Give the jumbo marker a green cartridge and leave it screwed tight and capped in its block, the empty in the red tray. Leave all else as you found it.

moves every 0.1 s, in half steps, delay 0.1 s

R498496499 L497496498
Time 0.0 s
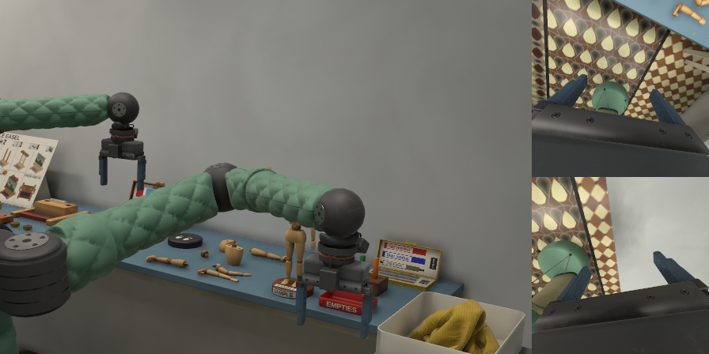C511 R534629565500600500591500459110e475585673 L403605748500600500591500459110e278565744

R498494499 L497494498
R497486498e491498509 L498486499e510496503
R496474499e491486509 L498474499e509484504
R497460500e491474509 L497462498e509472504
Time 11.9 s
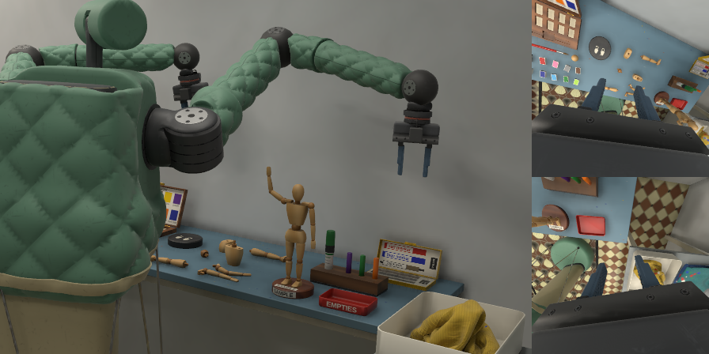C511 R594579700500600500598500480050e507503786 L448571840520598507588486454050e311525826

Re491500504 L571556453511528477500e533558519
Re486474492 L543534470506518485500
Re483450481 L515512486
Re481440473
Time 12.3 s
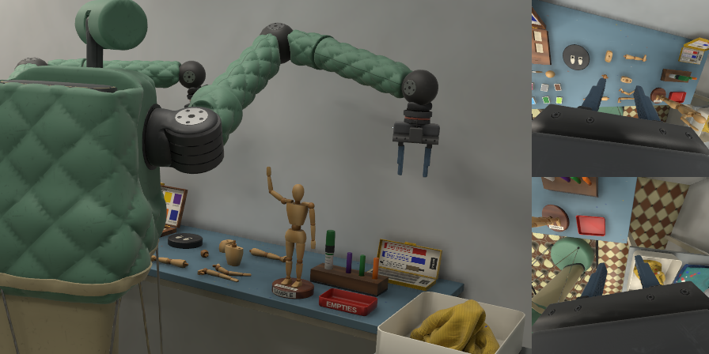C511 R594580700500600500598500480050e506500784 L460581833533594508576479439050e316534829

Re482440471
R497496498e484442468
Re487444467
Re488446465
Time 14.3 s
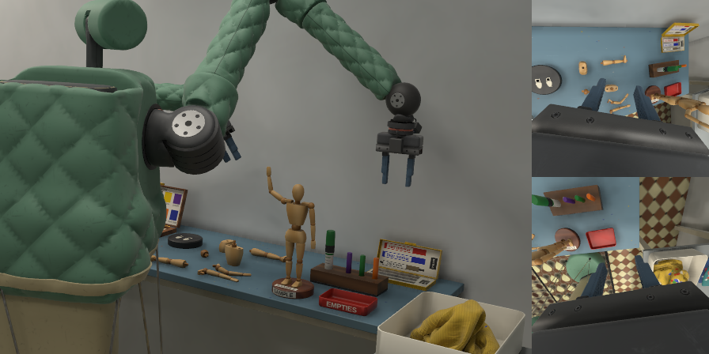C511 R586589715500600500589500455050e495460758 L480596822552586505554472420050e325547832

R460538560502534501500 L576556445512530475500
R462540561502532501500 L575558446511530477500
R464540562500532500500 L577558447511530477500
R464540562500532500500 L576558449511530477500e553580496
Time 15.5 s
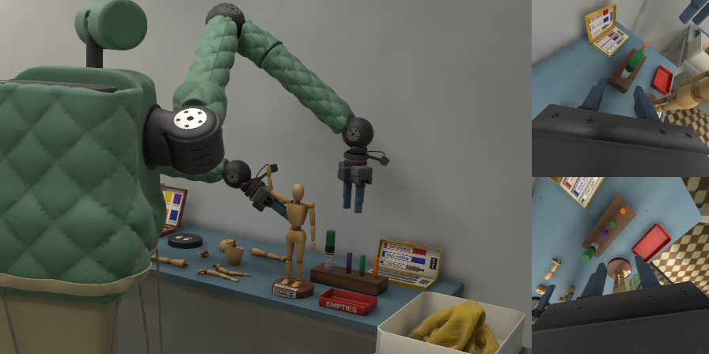C511 R564616754500600499539500408050e468488787 L527633790581553476481486403050e359589828

R465540561503532499500 L555570458511530477500
R465542561500532500500 L542570467510526478500
R464544558500532500500 L531564474508522482500
R468542551500530500500 L518546485505516487500
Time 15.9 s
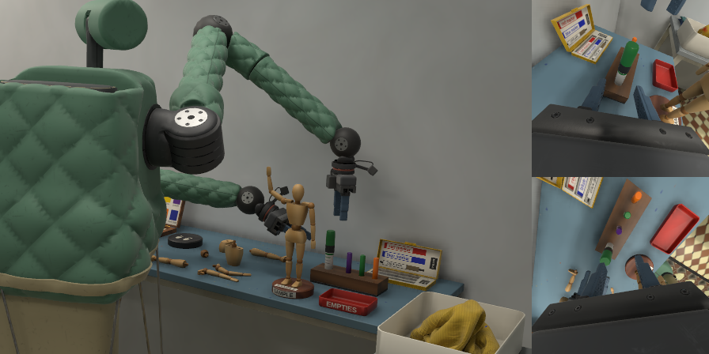C511 R557625767500600500516500401050e458496793 L538648782582543463461497408050e369605822

R476534537501524498500e483540518
R485522521501514498500
R493508508502506501500
hold
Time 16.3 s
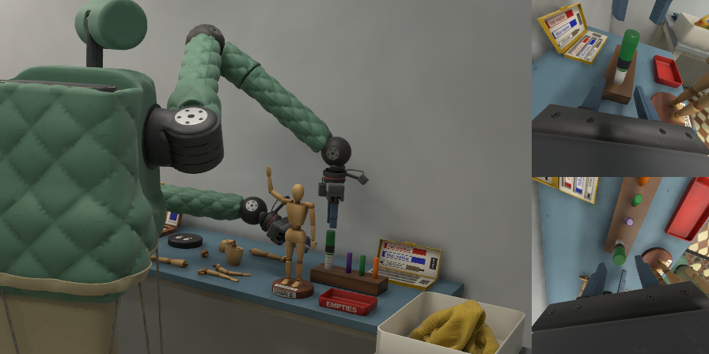C511 R553632774500600500502500400050e453503796 L540652781582540459456500410050e370617816

hold
hold
hold
R497496498
R495494497 L497494498
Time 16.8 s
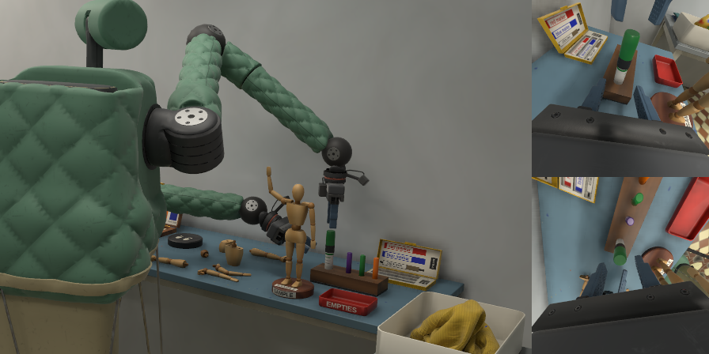C511 R553632774499600500502500400050e453503796 L540652781582540460456500410050e370617816

R495492497 L496492495
hold
hold
hold
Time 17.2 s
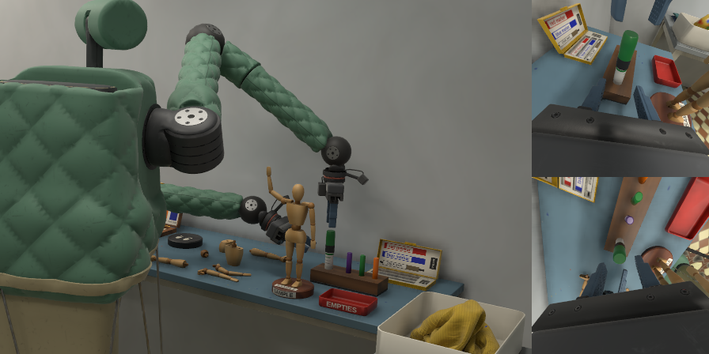C511 R553632774499600500502500400050e453503796 L540652781582540460456500410050e370617816

R500522500499500497492 L519516490502500501494
R500546500 L539534481e547532472
R500564500 L553538473e558534464
R500564500 L554524474e557526466
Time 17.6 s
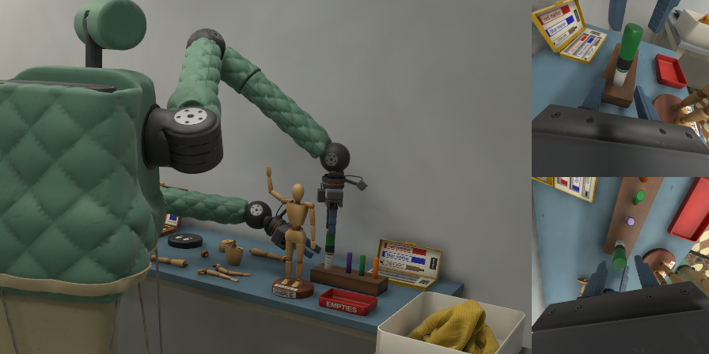C511 R553638774501600500502500400042e454506797 L545657778582541460456500410044e374619814

R499564497 L552514470e559520467
R498556496 L544508472e549518471
R497534498 L526502483e534514478
hold
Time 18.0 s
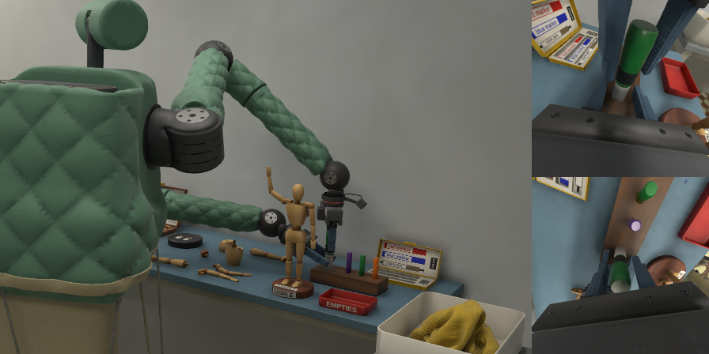C511 R553651775500600500502500400042e459514801 L556660773582541460456500410044e385621809

hold
R497496498500500500460 L497496498500500500460
R498498499500500500460 L498496499500500500460
R499498497500500500460 L499496497500500500460
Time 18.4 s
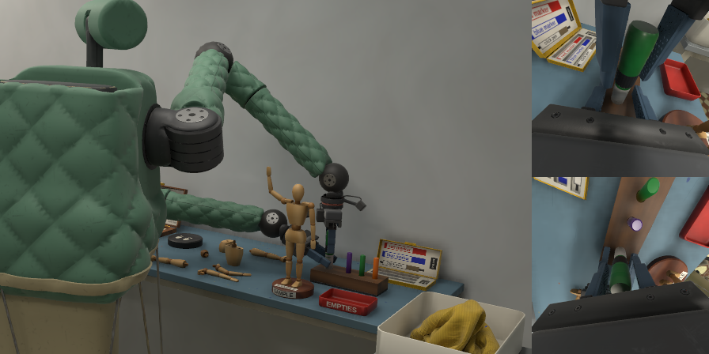C511 R553651775501600500502500400034e459515801 L556660773582541460456500410044e386621808

R499496497500500500474 L498496499
L498496499500500500476
hold
hold
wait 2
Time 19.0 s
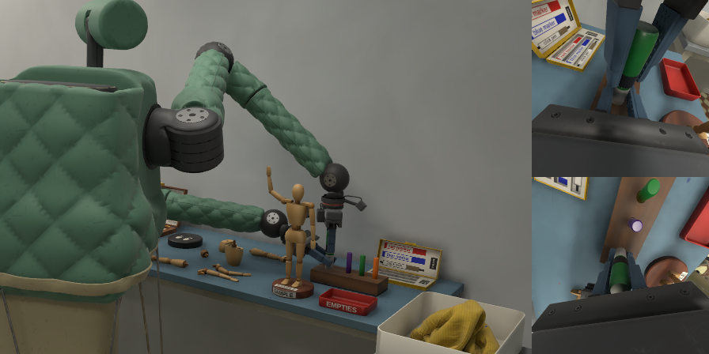C511 R553651775500600500502500400027e459515801 L556660773582541459456500410023e387622808

hold
R497496498500456500500
R497496498500412500500e506504501
R497496498500386500500
R498496496500384500500
R498496496500386500500e508508502
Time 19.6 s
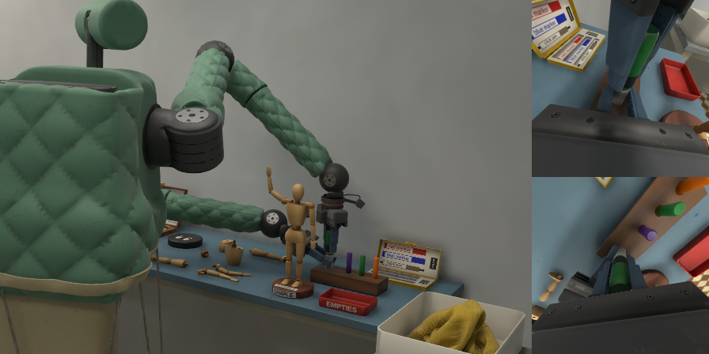C511 R553651775501600500548500412027e460514800 L556660773582541460456500410023e386622808

R498496496500386500500
R497496498498386499500e512506500
R497496498498386499500
R497496498498386499500
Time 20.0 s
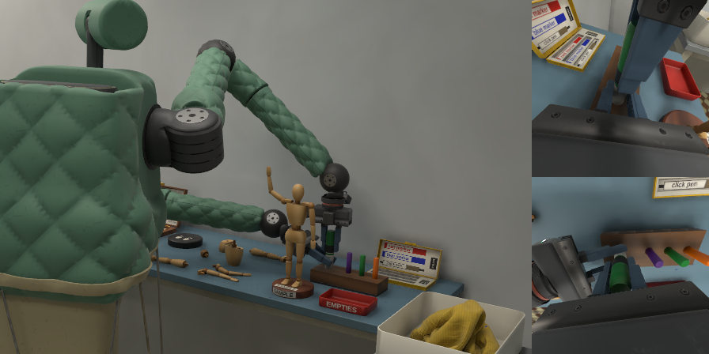C511 R553651775501600500596500474027e461513800 L556660773582541459455500410023e387622808

R498498496500386500500e511506502
R498498496500388500500
R498498496498388499500e512502500
R497498498498386499500 L498496499
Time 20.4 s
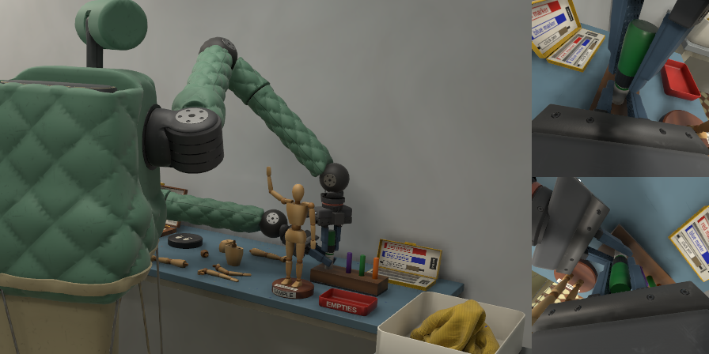C511 R553651775500600501586499551027e462512799 L556660773582541460456500410023e387622808

R497498498498386499500
R498498496500388500500e511504502
R498498496500386500500
R498498496500386500500e513500501
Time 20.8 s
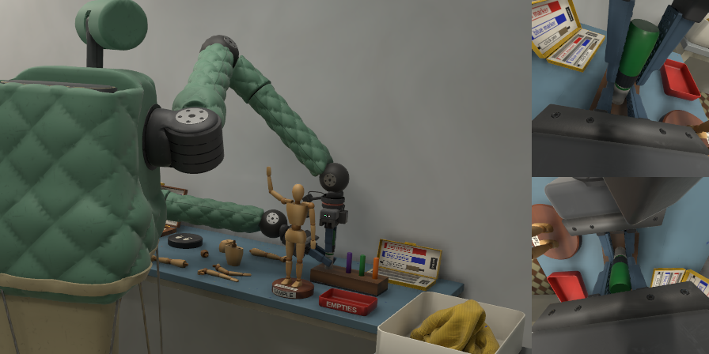C511 R553651775500600500524500597027e464510799 L556660773582541459456500410023e386622808

R497498498498386499500
R497498498498388499500e512500500
R497498498500388500500
R498498496500386500500
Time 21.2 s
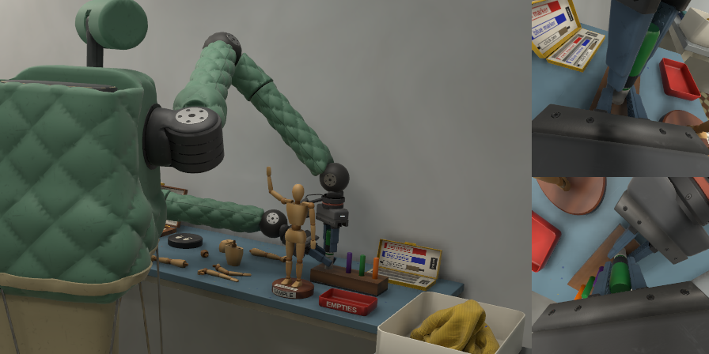C511 R553651775500600500448500585027e465508798 L556660773582541459455500410023e386622808

R498498496500386500500e515500497
R498498496500386500500
R498498496500388500500
R498498496500388500500e520496498
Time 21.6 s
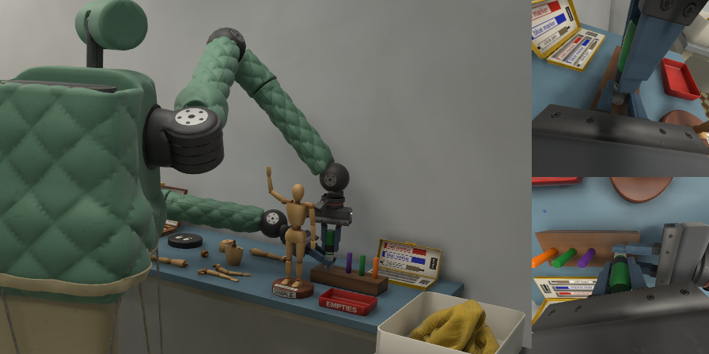C511 R553651775500600500402500521027e468504796 L556660773582541460456500410023e387622808

R497498498500384500500
R497498498500386500500e524492495
R498498496500394500510
R498498496500432500500
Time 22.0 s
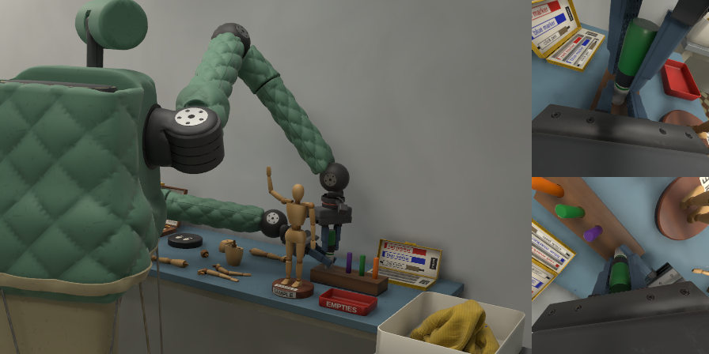C511 R553651775500600500416500445027e472501794 L556660773582541459456500410023e386622808

R498498496500472500500
hold
hold
R498496499500500500500
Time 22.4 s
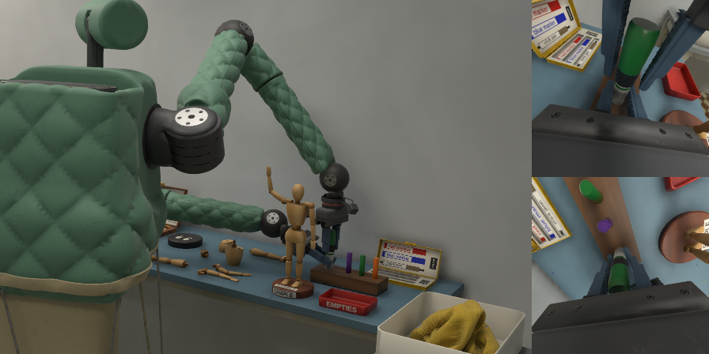C511 R553651774500600500437500423037e474499793 L556660773582541459456500410023e386622808

hold
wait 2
R498496499500546500500
R498496499500590500500e484530516
R497498498500612500500
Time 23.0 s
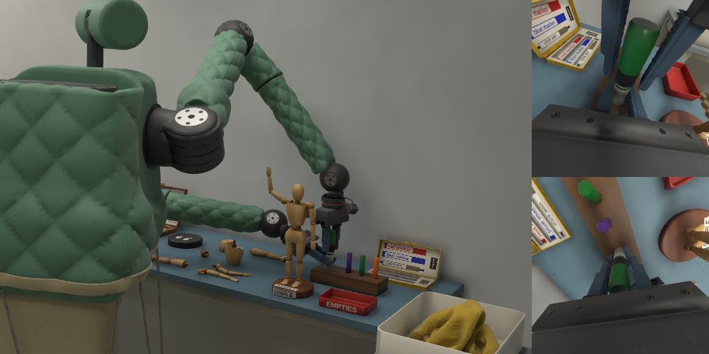C511 R553651775500600500429500430037e473500793 L556660773582541459456500410023e386622808

R498496499501616498500
R498496499501618498500e484532516
R498496499501616498500
R497498498500616500500
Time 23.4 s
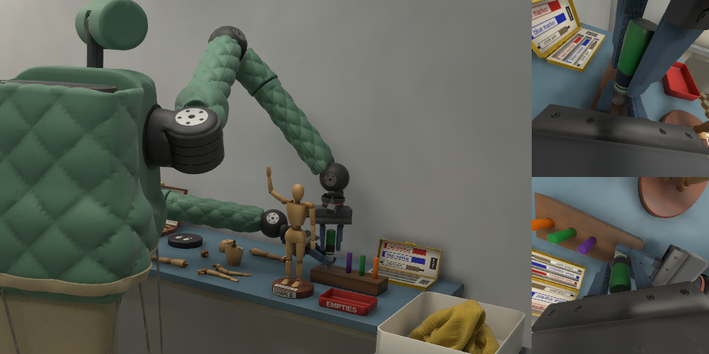C511 R553651775500600500400500502037e469504796 L556660773582541459456500410023e386622808

R497498498500616500500e488530514
R498496499500616500500
R498496499501616498500
R498498499501616498500e491526511
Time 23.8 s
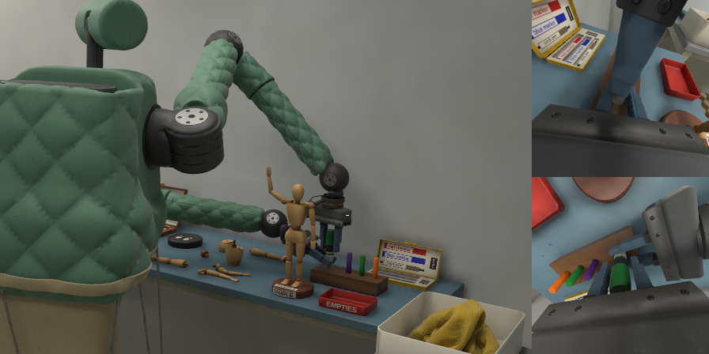C511 R553651775500600500433500574037e466507797 L556660773582541459456500410023e387622808

R497498498500616500500
R499496497500614500500
R498496499500614500500e491526511
R498496499501616498500
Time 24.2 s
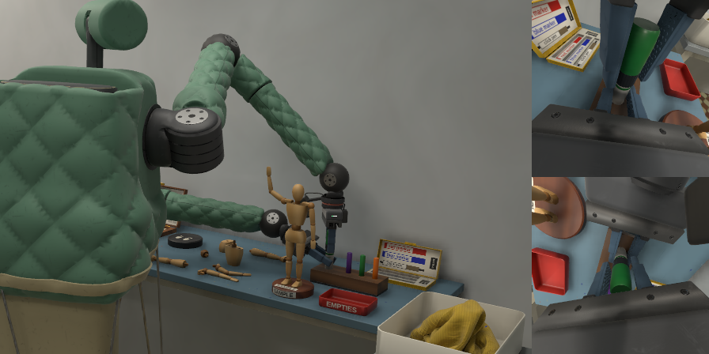C511 R553651775500600500507500600037e463510799 L556660773582541459456500410023e386622808

R497496498501614498500e499520506
R498498496500618500500
R498496499500614500500
R498498499500616500500e498522508
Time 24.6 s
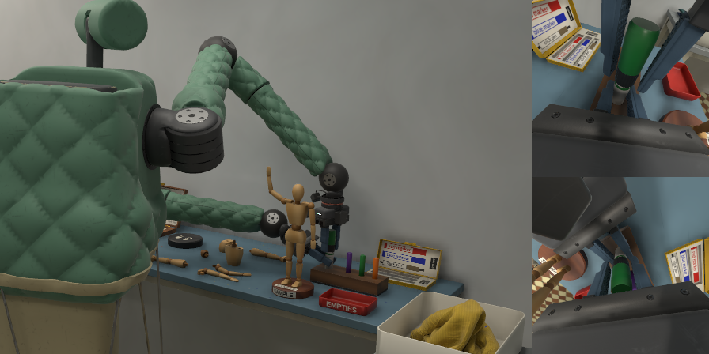C511 R553651775500600500584500554037e461513800 L556660773582541459456500410023e387622808

R497496501501614498500
R498496499501616498500e500514504
R497496498500616500500
R499496497502618501500
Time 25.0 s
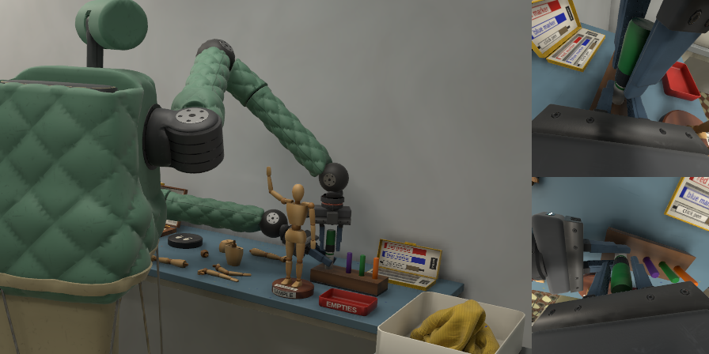C511 R553651775501600500599499487037e460513800 L556660773582541459456500410023e387622808

R498496499502618501500e498518508
R498498499501614498500
R497498498500606500500e499516506
R497498498500570500500
